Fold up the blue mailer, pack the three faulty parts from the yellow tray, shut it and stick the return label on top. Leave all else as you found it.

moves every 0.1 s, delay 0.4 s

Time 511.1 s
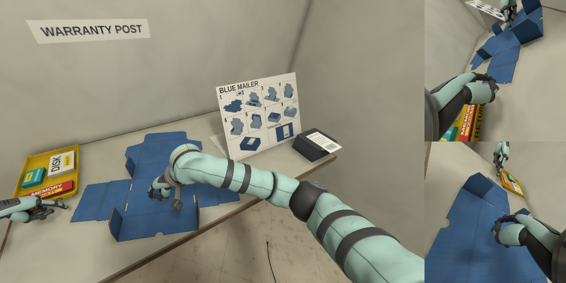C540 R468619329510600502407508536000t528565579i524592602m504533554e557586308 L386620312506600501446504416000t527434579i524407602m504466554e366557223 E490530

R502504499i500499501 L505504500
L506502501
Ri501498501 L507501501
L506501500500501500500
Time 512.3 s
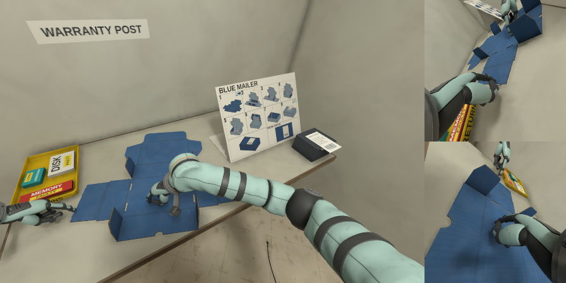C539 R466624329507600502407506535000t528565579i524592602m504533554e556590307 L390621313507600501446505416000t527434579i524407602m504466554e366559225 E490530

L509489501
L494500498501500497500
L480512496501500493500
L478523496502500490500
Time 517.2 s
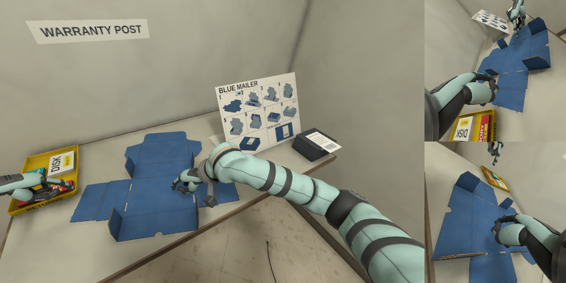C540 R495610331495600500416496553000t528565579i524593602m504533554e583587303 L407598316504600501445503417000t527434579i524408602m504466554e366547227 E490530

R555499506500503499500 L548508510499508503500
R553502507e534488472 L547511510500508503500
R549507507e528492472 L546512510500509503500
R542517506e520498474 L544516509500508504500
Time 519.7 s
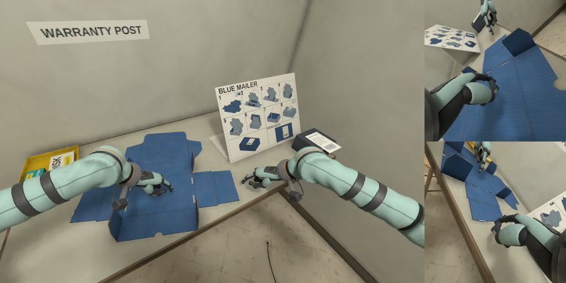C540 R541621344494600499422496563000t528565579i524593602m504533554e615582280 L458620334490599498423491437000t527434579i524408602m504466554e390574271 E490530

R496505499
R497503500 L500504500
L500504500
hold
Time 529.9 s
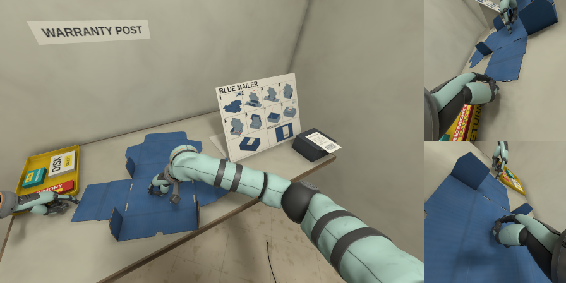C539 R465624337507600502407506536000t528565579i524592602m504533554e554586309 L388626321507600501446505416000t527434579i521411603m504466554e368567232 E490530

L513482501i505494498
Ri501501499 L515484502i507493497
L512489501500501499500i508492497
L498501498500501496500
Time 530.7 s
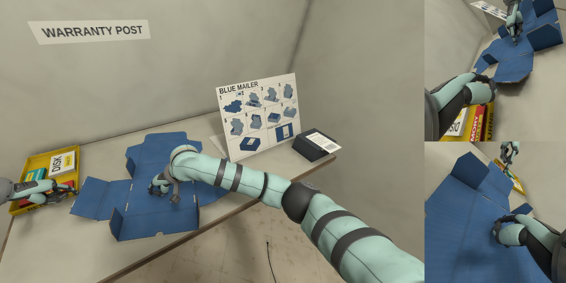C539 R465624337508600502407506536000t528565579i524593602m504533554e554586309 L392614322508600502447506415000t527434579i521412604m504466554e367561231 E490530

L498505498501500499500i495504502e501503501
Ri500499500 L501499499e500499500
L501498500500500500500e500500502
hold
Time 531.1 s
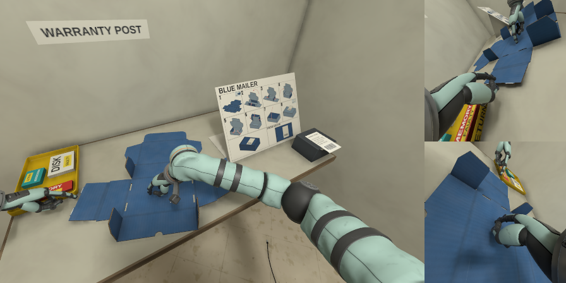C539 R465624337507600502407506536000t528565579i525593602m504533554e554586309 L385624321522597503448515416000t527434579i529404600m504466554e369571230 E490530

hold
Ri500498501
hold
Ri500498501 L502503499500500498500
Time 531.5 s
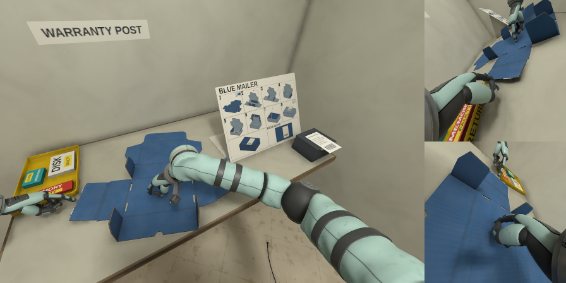C539 R465624337507600502407506536000t528565579i524593601m504533554e554586309 L385625321523597504447515416000t527434579i524407602m504466554e368570230 E490530

R502503499 L503509499501500495500
L505510500501500494500
L508506500500500496500
L508501500500500498500
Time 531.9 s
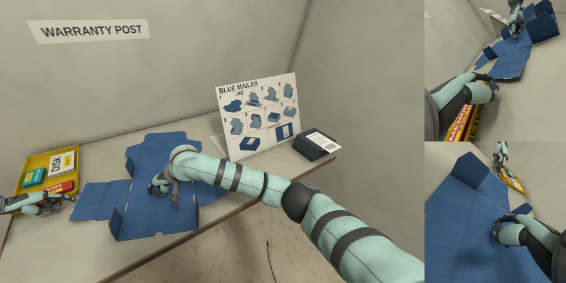C539 R465624337508600502407506536000t528565579i524593602m504533554e554586309 L386626321525597504448517416000t527434579i524407602m504466554e369571230 E490530

L507499500
L505495501
Ri500497502 L505489501i501499500
L506486500i502499499
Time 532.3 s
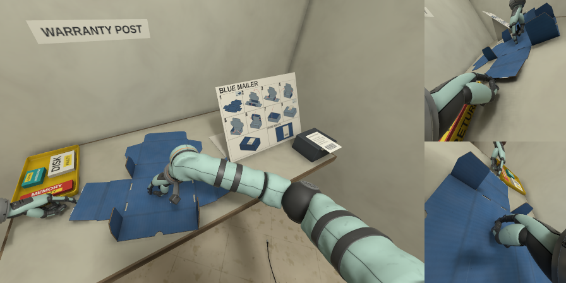C539 R465624337508600502407506536000t528565579i524593602m504533554e554586309 L388629321530595505449520416000t527434579i523408602m504466554e370575230 E490530

L507487500i502498499
L510490501500500500500i503498499
Ri501497501 L515495502500500499500
Ri501496501 L519499503500501498500
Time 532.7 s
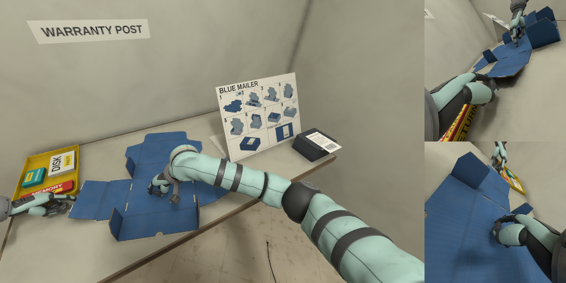C539 R465624337507600502407506536000t528565579i524592602m504533554e554586309 L390625321531595505449521416000t527434579i523409602m504466554e369573230 E490530

L520500504
Ri501497501 L519499503501500499500
Ri501498501 L517498502501500498500
L514494501
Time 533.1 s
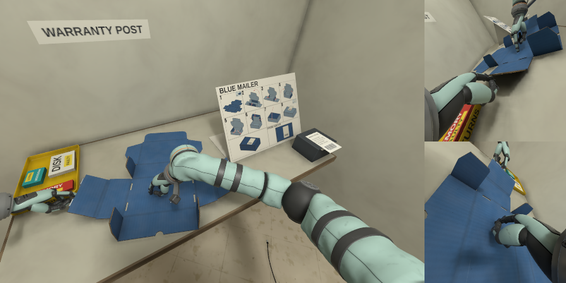C539 R465624337507600502407506536000t528565579i524593602m504533554e554586309 L396623322533594505450522416000t527434579i525407602m504466554e369573230 E490530

Ri500498500 L512485501500500499500
Ri500499500 L512478502500500502500
L515474502499500505500e496477507
Ri500497501 L518474502499500508500
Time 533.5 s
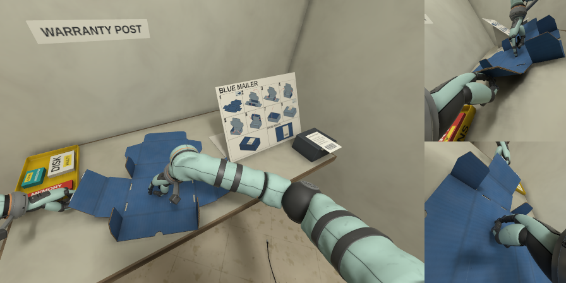C540 R465624337507600502407506536000t528565579i525593602m504533554e554586309 L403622323535594506450524417000t527434579i525407602m504466554e370573231 E490530

L520476503499500511500i500499499
L517481502498500510500
L511488501499500507500i500498499
Ri500496501 L501498500499501504500i500498500
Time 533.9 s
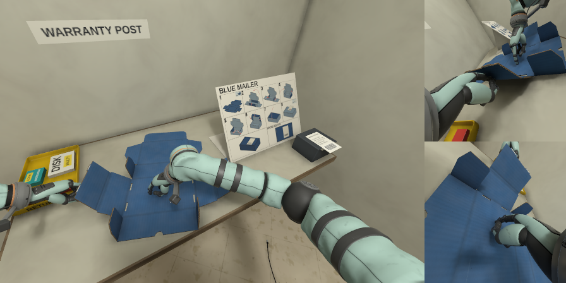C539 R465624337508600502407506536000t528565579i524593602m504533554e554586309 L410612324525597505449518416000t527434579i525408602m504466554e368564233 E490530

L487508498i500498500
L474512495
Ri500495502 L466509493
R502498499 L464503493500500501500
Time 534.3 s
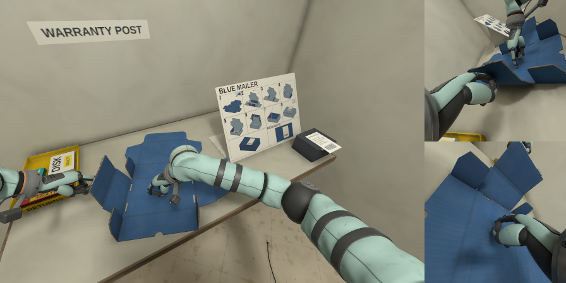C539 R465624337508600502407506536000t528565579i524593601m504533554e554586309 L412608325516599503447511416000t527434579i524408602m504466554e367559237 E490530

R502489499 L464495494500500503500
R503474499 L475481496499500505500i500501500
R505459498i500501500 L495466498499500507500
R512457496500501500500i500503499 L516463500499500507500
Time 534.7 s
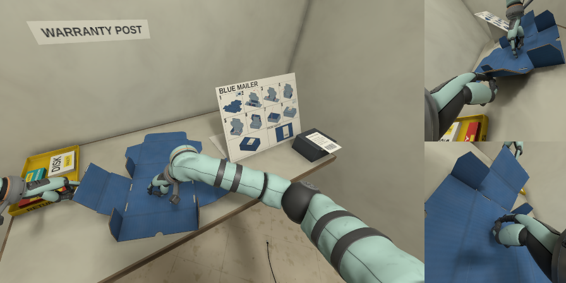C540 R465623337509600501407507536000t528565579i524591602m504533554e554586309 L396612322516599503447511416000t527434579i524407602m504466554e367560232 E490530

R523464492500504502500 L532472503499500505500
R534474489500506503500i500502499e532495501 L542485507500502503500
R543484487499507503500e541501496 L548494510500505501500
R549491485499508503500 L549500511500509501500
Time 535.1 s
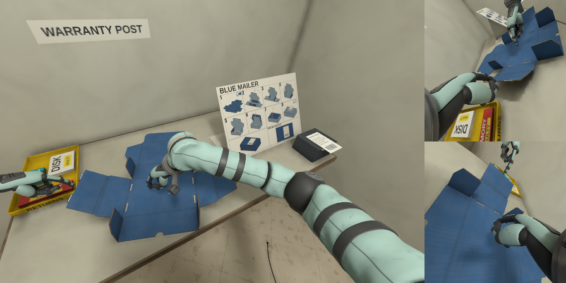C540 R468610336509600502407508536000t528565579i524590603m504533554e557578312 L395601322507600501446505416000t527434579i524408602m504466554e367552231 E490530

R552493483499508503500 L546504512500513501500
R553493482498509504500 L544506512501516501500
R553492482498509504500 L543507512501517501500
R549493483499507503500 L543508513500518501500
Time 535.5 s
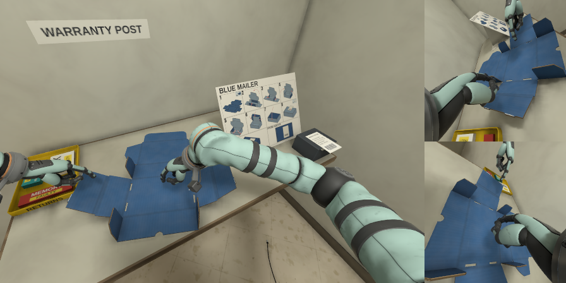C540 R485601331504600501411503546000t528565579i524592602m504533554e575577310 L414598326504600500440503420000t527434579i524408602m504466554e369555241 E490530

R542495484500505502500e541495474 L542508513500518501500
R529496487500501502500 L542508513501517501500
R513498490501495501500 L542508513501517501500
R499500492502489499500 L541508513501517501500
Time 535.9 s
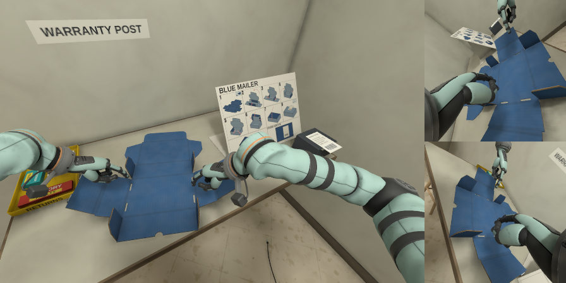C540 R507598323498600500418498557000t528565579i524592602m504533554e598574301 L433602332502600500421502439000t527434579i524408602m504466554e376563256 E490530

R488501494503486498500 L541509513501517501500
R482501495503484499500 L532506509500513500500
R481501494503483499500 L515502503500506500500
R481501494504483498500
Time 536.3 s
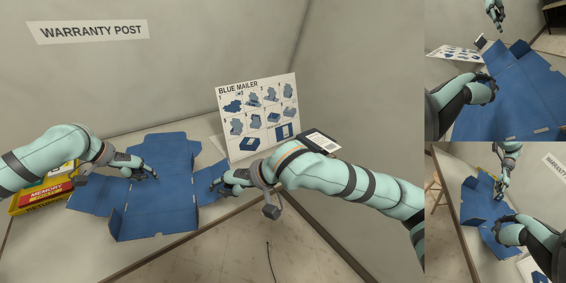C540 R513598319496600502414496551000t528565579i524592602m504533554e606574295 L451606338500600500407500462000t527434579i524408602m504466554e388569272 E490530

R481501494504484498500
R481501494504484499500
R481502495503484499500e480509509
R482501495503484498500e479508509
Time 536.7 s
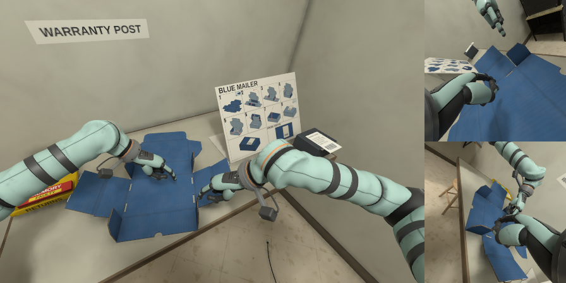C540 R506599317498600507404496527000t528565579i524592602m504533554e599576299 L460608341500600500404500474000t527434579i524408602m504466554e395570277 E490530

R482501494504483498500
R486500496503487499500
R494500497
L500498499
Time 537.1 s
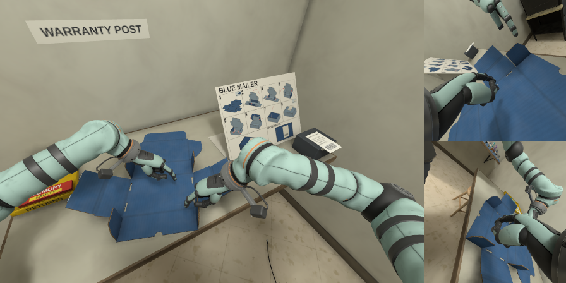C540 R497600315498599511400498503000t528565579i524592602m504533554e590579303 L460608340500600500404500473000t527434579i524408602m504466554e395570277 E490530

hold
hold
hold
hold
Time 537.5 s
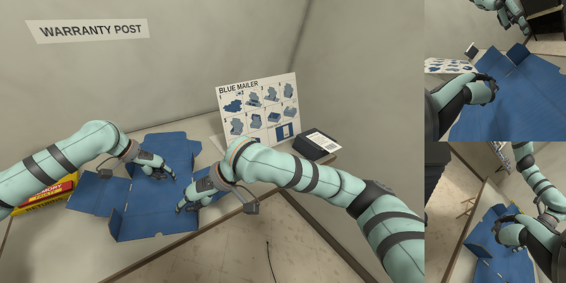C540 R494601314498599514400499491000t528565579i524592602m504533554e586579305 L460608341500600500404500473000t527434579i524408602m504466554e395570277 E490530

Rt499495507i499500501m500500504
Rt497477520i497499501m500499518
Rt492446527i495498502m500522544
Rt489436520i495497502m499550547
Rt487444506
Rt491465497i498498501m499536510
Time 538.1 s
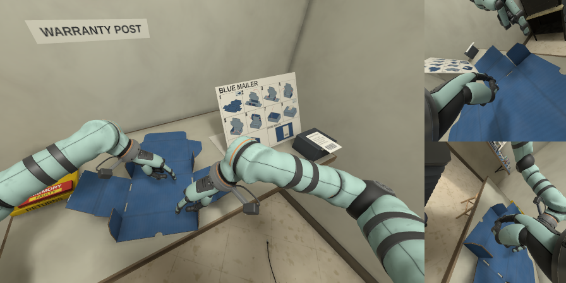C540 R494601314498599514400499491000t527560586i523592602m504532559e586579305 L460608341500600500404500473000t527434579i524408602m504466554e395570277 E490530

Rm500520500
hold
hold
Rm500502500 Lt500501501
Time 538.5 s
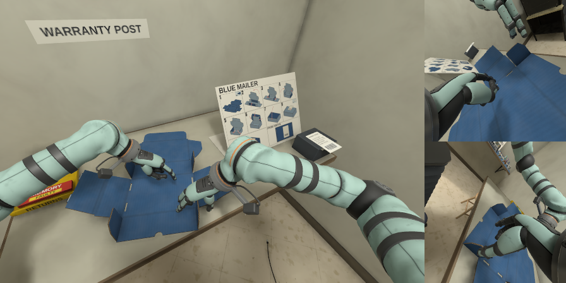C540 R494601314498599514400499491075t515497605i518590604m503579606e586579305 L460608341500600500404500473000t527434579i524408602m504466554e395570277 E490530

Lt500509510i499500501m500501506
Lt497527522i496501502m500497527
Lt491557526i495503502m499478545
Lt488565517i495504502m499450545
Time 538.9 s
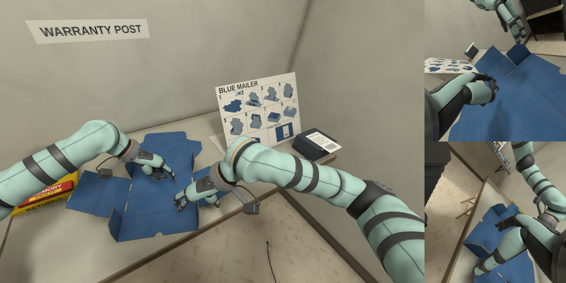C540 R494601314498599514400499491081t513489603i518589604m504590605e586579305 L460608341500600500404500473000t527434579i524408602m504466554e395570277 E490530

Lt489549506
Lt492530497m500467509
Lt496514496m500481499
Lt498508498m500490499
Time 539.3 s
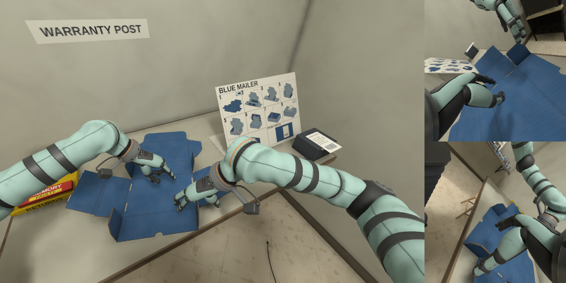C540 R494601314498599514400499491081t513489603i518589604m504590605e586579305 L460608341500600500404500473052t519489607i519410604m503438603e395570277 E490530

hold
hold
Lm500499500
R500500499t500510501i500495501m500495500 L500500499
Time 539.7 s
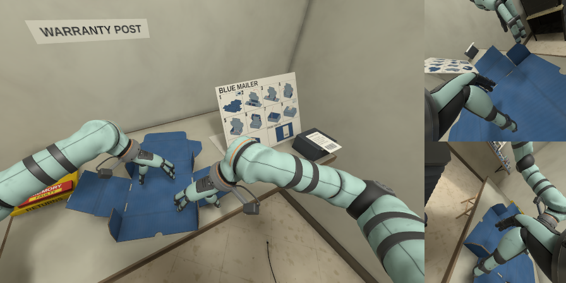C540 R494601314498599514400499491081t513489603i518589604m504590605e586579305 L460608341500600500404500473081t513509604i518411604m503413605e395570277 E490530

R498502498 L499504498500501500500
R498504498i500495501 L499506498
R499505499t500506500i500494500m500495500 L500506499
R500505500t499506500m500495500 L500505499
R500505500t499507500i500496500 L500505498
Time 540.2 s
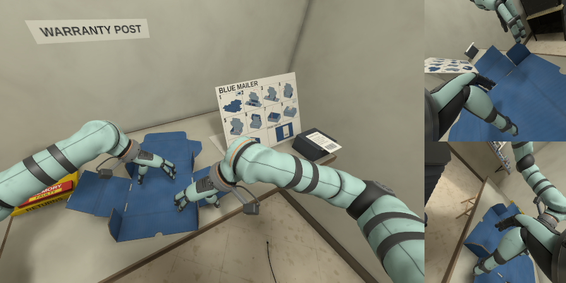C540 R493602314498599514400499491075t513498604i518584605m504586605e586580305 L459610340500600500403500474081t513511603i518411604m503411605e395571277 E490530

R500504500t500507500i500495500m500495500 L500505498
R500504500t500507500i500495500m500495500 L500505499
R500505500t500506500m500495500 L501505500
R500505499t500505500i500495500m500495500 L501505499
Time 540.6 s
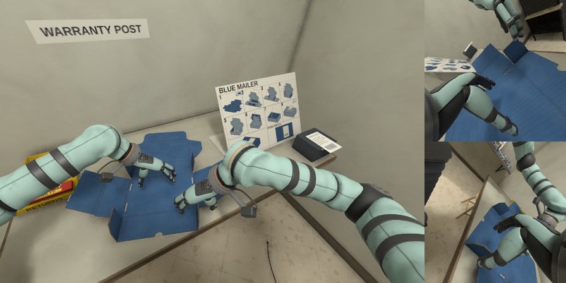C540 R493604314498599513400499491064t513503604i518579605m504581605e586582304 L459612340500600500403500474081t513511603i518411604m503410605e395573277 E490530

R500504499t500505500i500495500m500495500 L500504499
R500504500i500495500m500495500 L500504499
R500504500t500503500i500495500m500495500 L500505499
R501504500t500503500i500495500m500495500 L500505499
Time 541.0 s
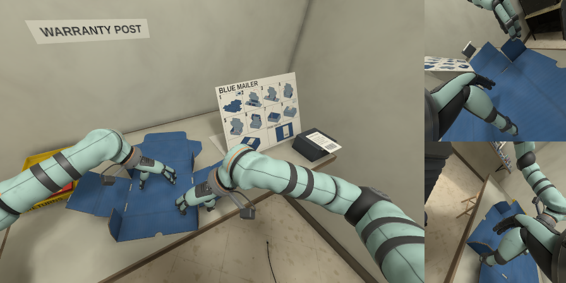C540 R493607315498599513400499491052t513510604i518574605m504576605e586584303 L459615340500600500403500474081t513511603i518411604m503410605e396574276 E490530

R501503500t500503500i500495500m500495500 L500504499
R500503499t500503500i500495500m500495500 L500504498
R500504499t500503500i500495500m500495500 L500504498
R500504500t500503500i500495500m500495500 L501504499
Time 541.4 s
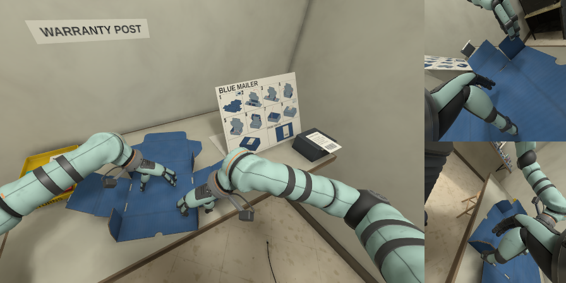C540 R493609315498599514400499491042t513514604i518568605m504570605e586585302 L459618340500600500403500474081t513511603i518411604m503410605e396576276 E490530

R500503500t500503500i500495500m500495500 L501504499
R500502500t500503500i500495500m500495500 L500503499
R500502499t500503500i500495500m500495500 L500503499
R500502499t500504500i500495500m500495500 L500504499
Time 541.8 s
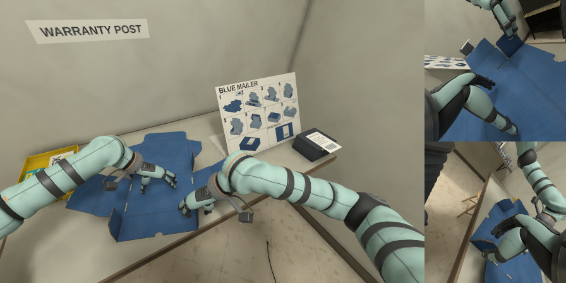C540 R493612315498599513400499491033t513518604i518562605m504564605e586586302 L459620340500600500403500474081t513511603i518411604m503410605e397577276 E490530

R500502499t500504500i500495500m500495500 L500504499
R500501499t500504500i500495500m500495500 L500503499
R500500500t500504500i500495500m500495500 L500502499
Rt500504500i500494500m500495500 L500503499
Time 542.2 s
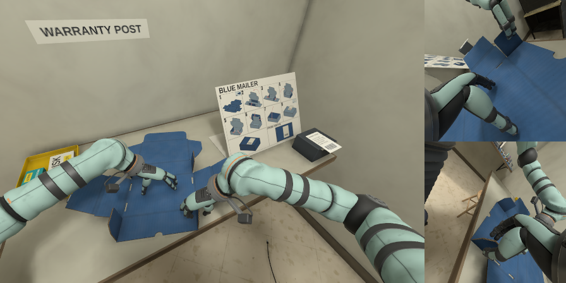C540 R493613315498599514400499491024t513521604i518556605m504558605e586587301 L459623340500600500403500474081t513511603i518411604m503410605e397578276 E490530

Rt500504500i500494500m500495500 L500504499
Rt500504500i500494500m500494500 L500506499
Rt500504500i500494500m500494500 L500506499
Rt500504500i500495500m500494500 L500507499
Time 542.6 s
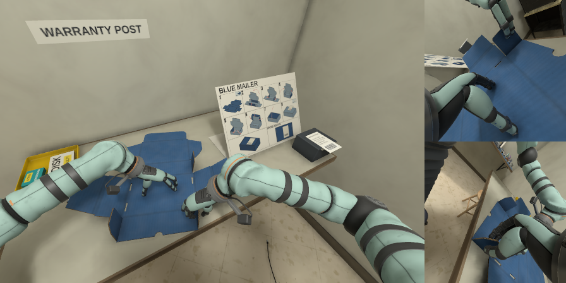C540 R493614316498599514400499491013t513525604i518550606m504552606e586588301 L459624341501600500403501474081t513511603i518411604m503410605e397579276 E490530

Rt500505500m500495499
Rt500503500 Lm500500502
Rt500506498i499495498 L501507499
Rt501512495i499491496m500497498
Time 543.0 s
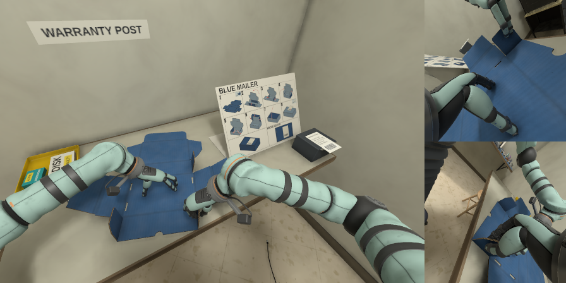C539 R493614316498599514400499491003t513530605i518544606m504545606e586588302 L459624341502600501403502474081t513511603i518411604m503410604e397580276 E490530

Rt502516493i499488495m500495497 L500507499t500499500m500500502
R500497503498500500500
R500495505496500500500t502516494
R500493506495500499500
R500492509495500499500 Lt499498501
R499493510494500499500
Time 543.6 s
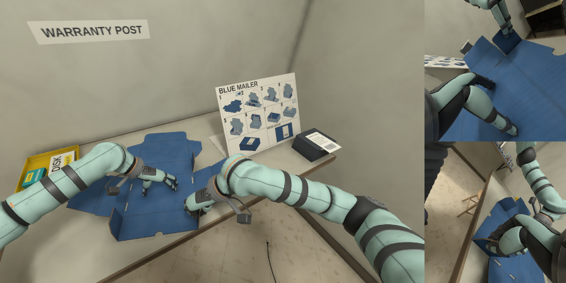C539 R493614317498599511400499491000t514531604i520541605m504543605e586588302 L459624341502600501403503474081t513511603i518411604m504410605e397580276 E490530

R499492512493500499500
R499493514492500499500 Lm500500502
R498493516492500499500
R498495517491500498500 Lt500499500
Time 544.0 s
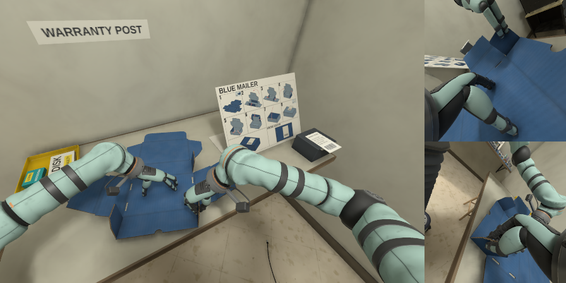C539 R492612320500600502400500491000t515531604i521541605m504543605e584585305 L459624341502600501403503474081t513511603i518411604m503410605e397580276 E490530

R498497518491500498500t499516494i495488495
R498499519491500499500
R498502520491501499500
R498505520491500498500
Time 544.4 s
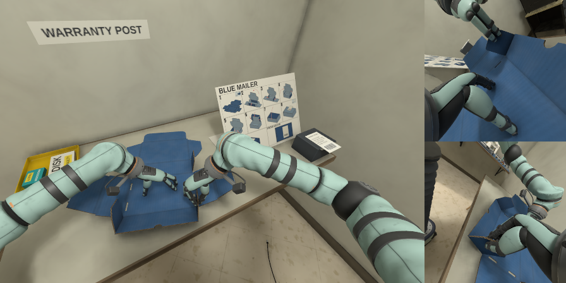C539 R491610326501600490400501491000t515531604i521541605m504543605e580581308 L459624341502600501404503474081t513510603i518411604m503410605e397580276 E490530

R499507519490500498500 Lt500499500m502501502
R499509517491500498500 Lm502501501
R500511515492500498500
R500511513493500498500i494488494m500497499 Lt500498500m502502501
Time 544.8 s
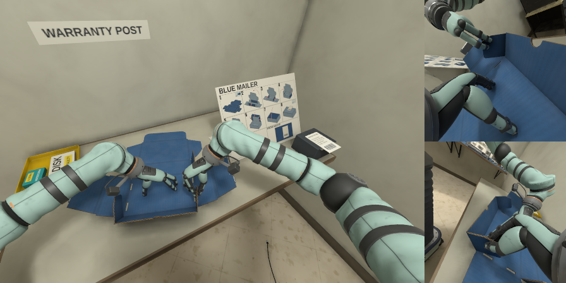C539 R490610333503597476400501491000t515530605i522540605m504542604e573578311 L459624342503600502404503474081t513510603i518411604m503410606e397580276 E490530

R501510508495500499500
R501507504 Lt501497500
R502504501i498489495 Lt500495501
R502503499500499500500 Lm501503501
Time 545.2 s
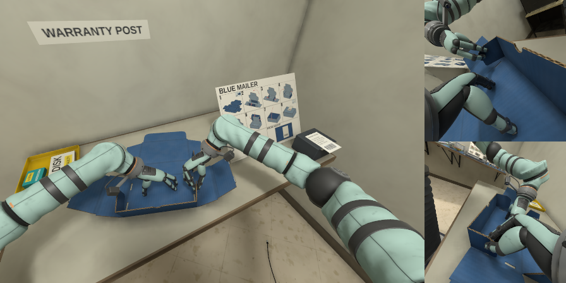C539 R489613339506592462400503491000t515530605i521540605m504542604e565577313 L459624342503600501404503474081t513510603i518411604m503409605e397580276 E490530

Ri500490496 Lt500496501
R501502500
hold
hold
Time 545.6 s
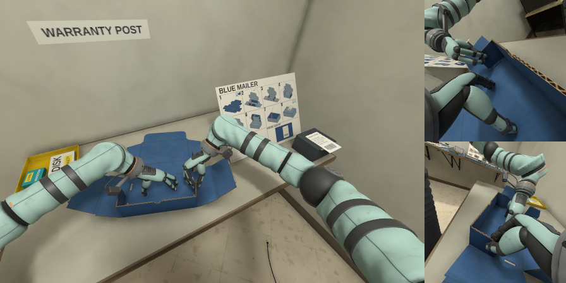C539 R489614340506591460400502491000t512531604i515541605m504542605e563577313 L459624341502600501404503474081t513509603i518411604m503409605e397580276 E490530

Ri497489495 Lm502503502
R502500497502500500500t500508497i498495498m500499499 Lm502504502
R503498494504500500500t499500500i500501500m500501500
R504495490507500501500t500499500
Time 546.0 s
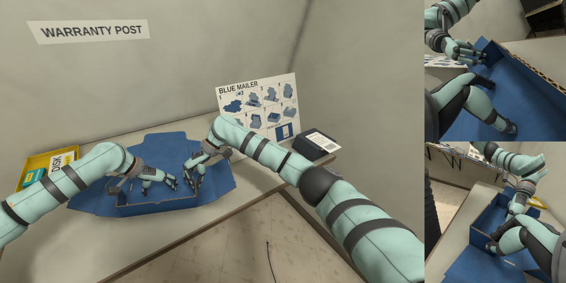C539 R489614340506591460400502491000t514531604i519541605m504542605e563577313 L459624341502600501404502474081t513509603i518411604m503409605e397580276 E490530

R503493487508500501500t500498500i500501500m500502500
R503491486509500501500t500498500i500502501m500502500
R503489486509500502500t500497500i500503501m500504500 Lm501504502
R503484489507500501500t500492500i500513501m500510501
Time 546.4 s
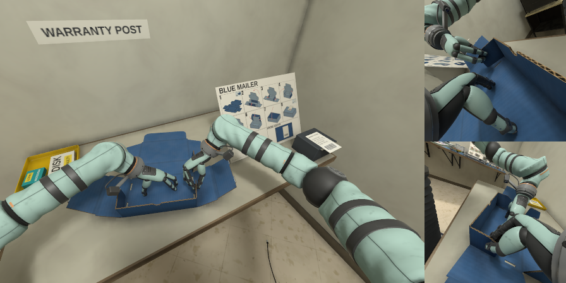C539 R489612338505594466400502491001t513529605i519542605m504543605e567577312 L459624341502600501404502474081t513509603i518411604m504409605e397580275 E490530

R501480497505500501500t499488499i500516499m500515500 Lm501505502
R498483515505500501500t499491500i499512499m500512500
R496487531505500501500t499496500i499508499
R494491538505500501500
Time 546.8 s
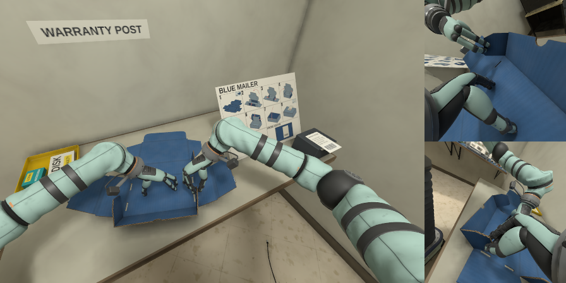C539 R490606332503598479400502492013t513524605i519549607m504550605e574577311 L459624341502600501404502474081t513509603i518411604m503410605e397580275 E490530

R494494539505500501500t500501500
R495498540506500501500i499501500
R494501540506500501500
R494503540506500500500
